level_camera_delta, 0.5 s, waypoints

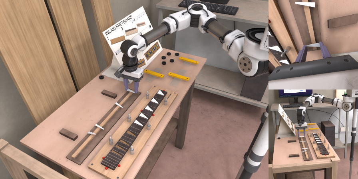R -27 716 914, 1 100 0, -89 1 46, 43. Base. Camera 753, -1 62 79, 100 2 0

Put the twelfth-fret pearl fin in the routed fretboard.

R500448407500502500494 B500500500
